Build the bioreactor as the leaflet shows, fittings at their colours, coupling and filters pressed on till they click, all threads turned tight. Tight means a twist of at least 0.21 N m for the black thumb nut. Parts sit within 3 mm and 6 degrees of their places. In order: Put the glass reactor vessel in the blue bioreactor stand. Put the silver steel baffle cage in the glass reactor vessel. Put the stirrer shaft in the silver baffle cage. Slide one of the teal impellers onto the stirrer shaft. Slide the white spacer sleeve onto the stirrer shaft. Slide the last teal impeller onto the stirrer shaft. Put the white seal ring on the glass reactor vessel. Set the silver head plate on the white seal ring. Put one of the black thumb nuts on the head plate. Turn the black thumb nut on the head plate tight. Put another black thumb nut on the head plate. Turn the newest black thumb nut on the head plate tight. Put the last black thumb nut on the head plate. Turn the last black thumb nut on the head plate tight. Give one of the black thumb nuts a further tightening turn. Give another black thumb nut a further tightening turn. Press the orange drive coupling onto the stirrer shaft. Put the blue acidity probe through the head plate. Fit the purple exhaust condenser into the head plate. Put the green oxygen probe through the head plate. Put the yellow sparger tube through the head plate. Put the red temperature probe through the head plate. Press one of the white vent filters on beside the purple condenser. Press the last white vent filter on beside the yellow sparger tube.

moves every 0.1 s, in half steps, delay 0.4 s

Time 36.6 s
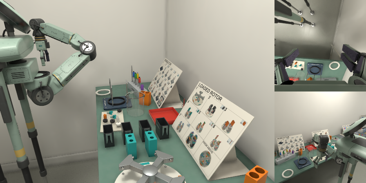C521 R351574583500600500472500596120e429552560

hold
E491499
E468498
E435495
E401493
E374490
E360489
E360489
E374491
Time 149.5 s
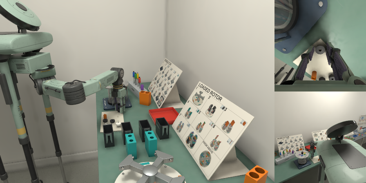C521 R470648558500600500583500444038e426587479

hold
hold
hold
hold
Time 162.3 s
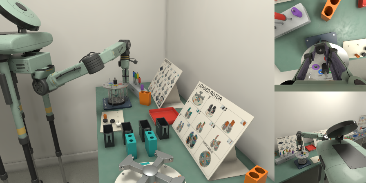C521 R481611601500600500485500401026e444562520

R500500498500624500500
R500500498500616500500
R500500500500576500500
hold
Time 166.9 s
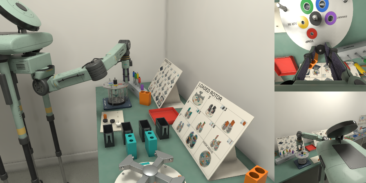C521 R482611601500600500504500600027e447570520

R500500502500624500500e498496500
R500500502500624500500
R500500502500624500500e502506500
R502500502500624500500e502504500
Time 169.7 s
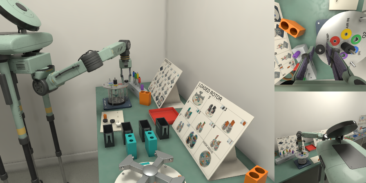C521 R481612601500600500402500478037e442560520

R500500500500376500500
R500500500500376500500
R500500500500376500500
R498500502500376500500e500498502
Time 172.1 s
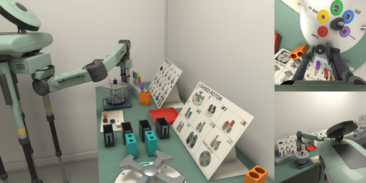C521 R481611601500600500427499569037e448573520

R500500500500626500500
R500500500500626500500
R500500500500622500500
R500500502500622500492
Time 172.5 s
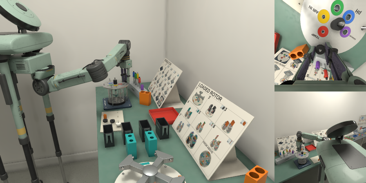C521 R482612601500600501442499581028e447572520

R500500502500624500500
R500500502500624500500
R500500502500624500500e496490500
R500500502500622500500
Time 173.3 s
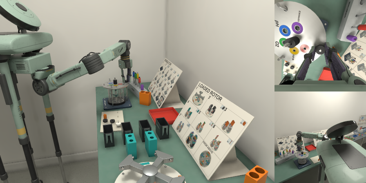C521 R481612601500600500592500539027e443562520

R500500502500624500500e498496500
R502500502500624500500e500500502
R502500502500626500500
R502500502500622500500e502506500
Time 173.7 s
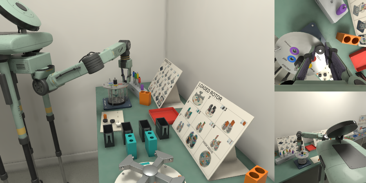C521 R481612601500600500588500453027e444562520

R502500500500624500500
R502500500500624500500e504508500
R500500500500624500500e502504500
R500500500500624500500e502502502
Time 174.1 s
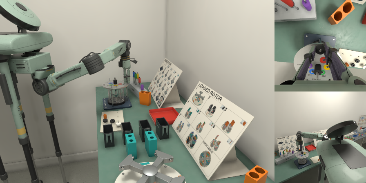C521 R481612601500600500519500402027e443561520

R500500500500622500500e500500500
R500500500500622500500
R500500500500616500500e492480502
R500500500500574500500
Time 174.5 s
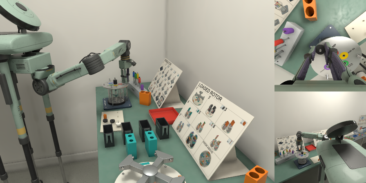C521 R481612601500600500435500424027e444562520

R500500500500528500500
hold
hold
R500500500500456500510
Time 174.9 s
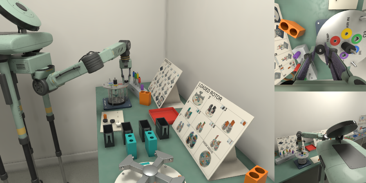C521 R481612601500600500400500500027e443560520

R500500500500410500500
R500500500500392500500
R500500500500390500500
R500500500500388500500
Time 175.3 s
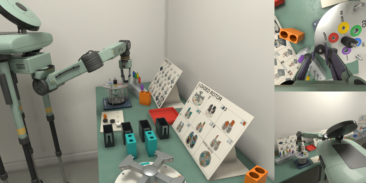C521 R481612601500600500401500513027e442559520

R500500500500386500500
R500500500500388500500e512530504
R500500500500390500500
R500502500500388500500
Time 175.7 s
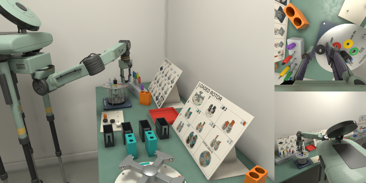C521 R481612601500600500416500446037e444564519

R500500500500388498500
R498500502500386500500e498496500
R500500500498388500500
R500500500500390500500
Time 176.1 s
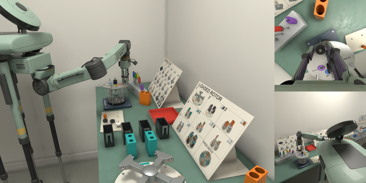C521 R481612601500600500482500402037e447570520

R500500500500388500500e498496498
R500500500500386500500
R500498500500396500500
R500502500500434500500
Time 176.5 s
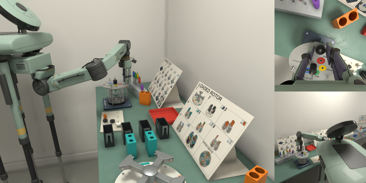C521 R481612601500600500559500419037e447571520

R502502498500482500484
R500500500500542500500
R500500500500586500500
R500500500500606500500
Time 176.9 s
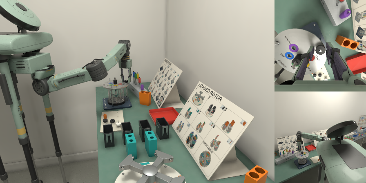C521 R481612601500600500599500485037e447572520

R502500500500610500500
R500500500500610500500
R500500500500612500500
R500500500500610500492
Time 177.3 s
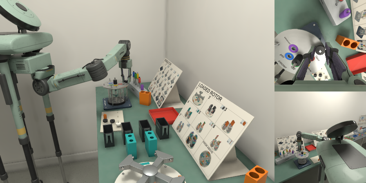C521 R481612601500600500594500466028e447571520

R500500500500612500500
R500500500500614500500e494484500
R500500500500612500500e498496498
R500500500500610500500
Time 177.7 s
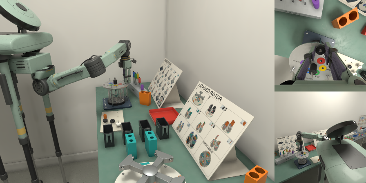C521 R481612601500600500541500409027e445566520

R500500500500612500500e502502502
R498500500500610500500e502504500
R498500500500612500500
R498500500500610500500
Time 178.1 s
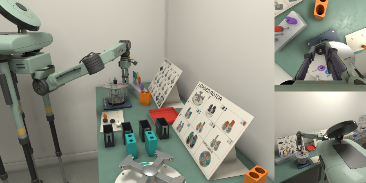C521 R482612601500600500463500407027e444562520

R498500500500604500500e494484502
R498500502500566500500
hold
hold
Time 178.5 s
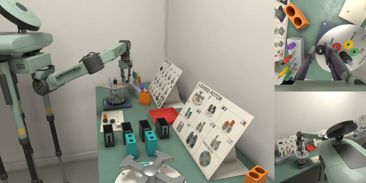C521 R482612601500600500407500462027e443561520

R498500502500500500500
hold
R498500502500500500510
hold
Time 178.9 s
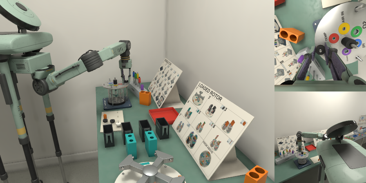C521 R482612601500600500401500512027e442558520

hold
hold
hold
hold
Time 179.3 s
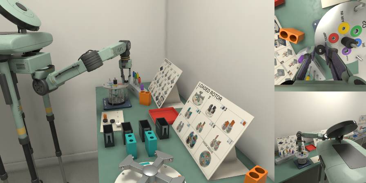C521 R481612601500600500401500512031e442558520

R500474498500498500500
R498450494500496500500
R492446478500488500503
R483464456500478500500e484494462
R471490426500464500500e477508430
R463514404500452502500e469522404
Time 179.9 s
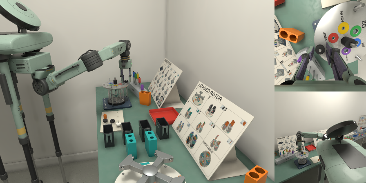C521 R481611601500600500401500512037e442558520

R457528391498444502500e461534393
R455534389498442502500e455542393
R455540387498444500500e449550395
R457546391500446502500
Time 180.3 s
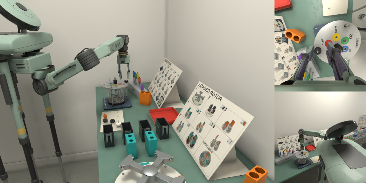C521 R478603592501600500400501496040e438556512

R459554395500446502500
R461558399498446502500
R459560397498448500500e413530423
R459560397498448500500
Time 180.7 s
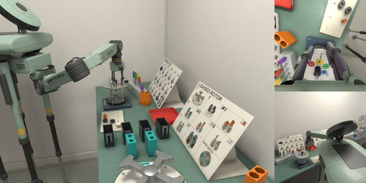C521 R469609569501600500410501457040e428564489

R459560399498448502500
R463558406500452502500
R471546424500462502500
R479528452498474500500
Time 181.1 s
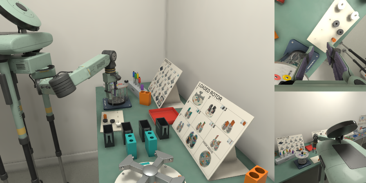C521 R460621547501600500433500426040e413575471

R492512478
R498504492498496500500
hold
hold
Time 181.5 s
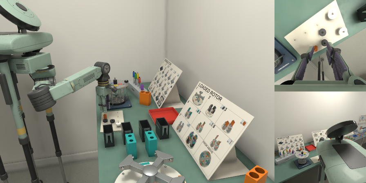C521 R452633528500600501461501408040e395586459

hold
hold
hold
R500516502
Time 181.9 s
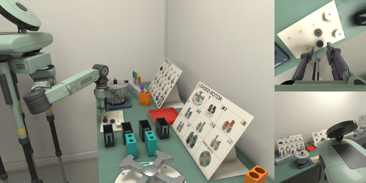C521 R451634525500600499467499406040e392587458

R500534502502500500500
R500552502
R500556500
R500548500500502500500
R500534500
R500516500500500500500
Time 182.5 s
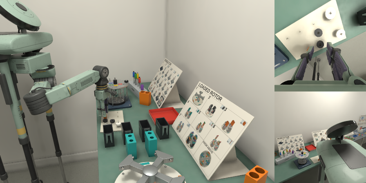C521 R451638525500600500466500406040e392589458

hold
hold
R498500500500500500481
hold
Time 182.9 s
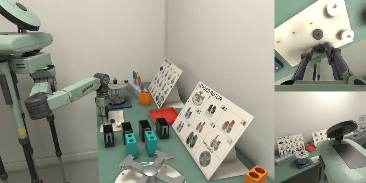C521 R451648525500600500466500406040e391593458

R500500500
hold
hold
hold
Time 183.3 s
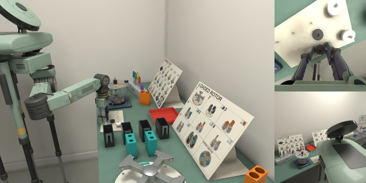C521 R451648525500600500466500406039e391594457

hold
R500500500500500500490
hold
hold
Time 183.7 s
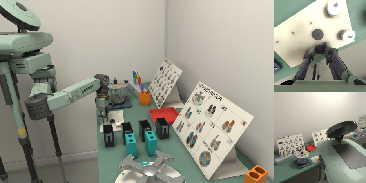C521 R451648525500600500466500406028e391594457

hold
hold
R500474502
R498446506500492500500
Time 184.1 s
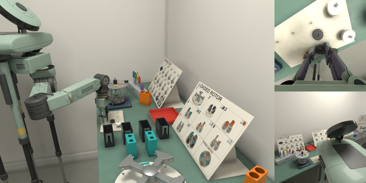C521 R451648525500600500466500406027e391594457

R494428524500464500500e520476508
R489426544500432500500e530454516
R487436560500408500500e540444523
R485442570500392500500e550452529
R485448574500386502500e554456533
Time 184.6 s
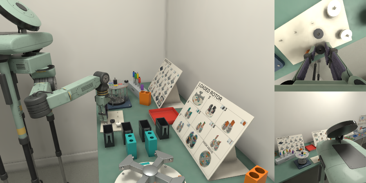C521 R451643526500600500468500405027e392591458

R489450574500386502500e558466535
R489450574502388500500e553458541
R489450572502390500500e555466545
R489448572500386500500e561474549
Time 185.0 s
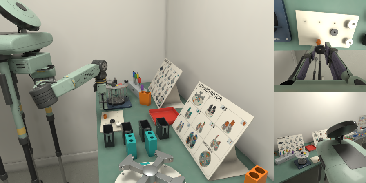C521 R448629537500600500528500404027e400582462

R493450574500386502500e559472553
R495456574500386502500e561480557
R497462574500386500500e557480561
R499474572502388500500e555488563
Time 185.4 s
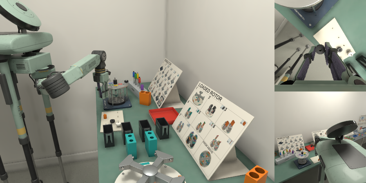C521 R446618553500600500589500455027e412573471

R501484572502388500500e557504563
R505492572502388500500e551500565
R507494574500386500500e549498569
R507492572500388500500e541492569
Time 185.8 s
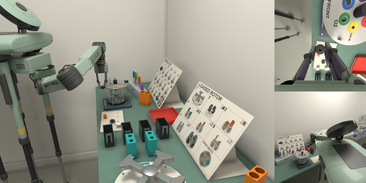C521 R444608568500600499593500536027e424568483

R509492574500386500500e539496571
R511494574502388500500e539508573
R511494574502386500500e531498570
R513494572502388498500e527500570
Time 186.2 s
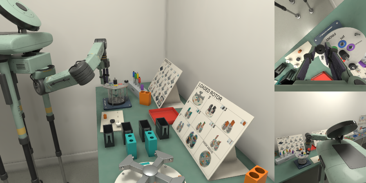C521 R445606584500600500539500592027e435567497

R513492570502392498500e527510574
R511494562500406500500
R511496550500424500500e515506552
R506498528502456498500e504496524
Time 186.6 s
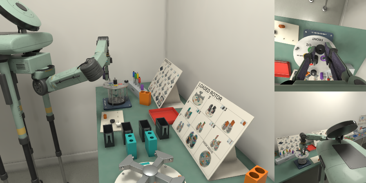C521 R447604599499600500458500591027e443567512

R502498508502484498500e498492504
Re498496498
hold
hold
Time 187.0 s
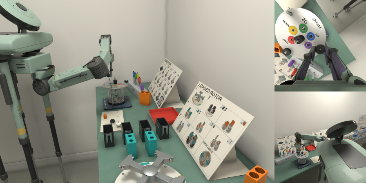C521 R450603612499600499410500544027e448569526

hold
hold
hold
hold
R500510500
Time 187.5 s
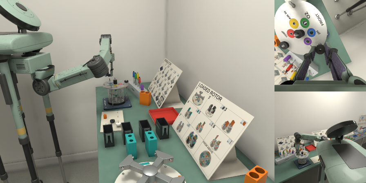C521 R450603613500600500407500538027e448568527

R502520500
R502522500
R502516500
R500512500
R500510500
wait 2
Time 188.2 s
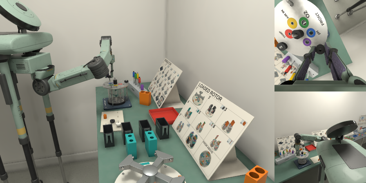C521 R450606613500600500407500538027e448570526

hold
R500510500
R500518500498508502500
R500514500498548502500
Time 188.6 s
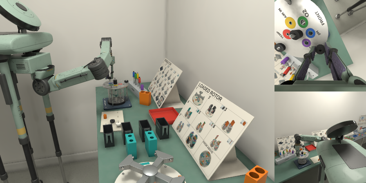C521 R450608613500600500407500538027e449571526

R500504500500590500500
R500500500500614500500
R500500500500616500500
R500500500500620500500
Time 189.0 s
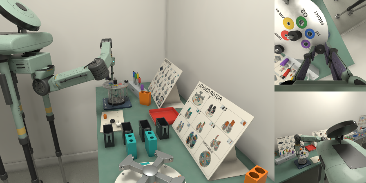C521 R450610613499600499409500542027e449572526

R500500500500620500500e488474496
R500500500500618500500e494486498
R500500500500620500500e502504500
R500500500500618500500e500500500
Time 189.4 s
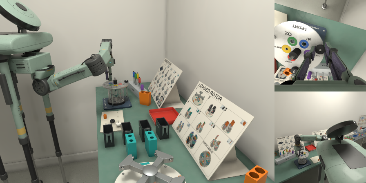C521 R450611613499600500468500595027e446565524

R500500502500620500500e502504502
R500500502500620500500e496492502
R500500502500620500500e500500500
R500500502500618500500e500500502
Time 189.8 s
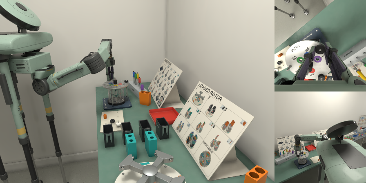C521 R450611613500600500550500587027e445562524

R500500502500618500500e504508502
R500500502500620500500e500498500
R502500502500618500500e502502502
R502502502500622500500e498494500
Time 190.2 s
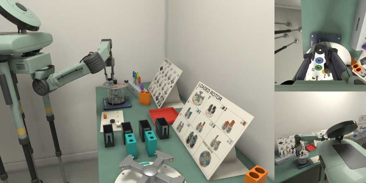C521 R450611613500600500598500518027e444561523

R502502502500618500500e500502500
R502502502500618500500e498496498
R502502500500618500500e500500500
R502502500500618498500e502504500
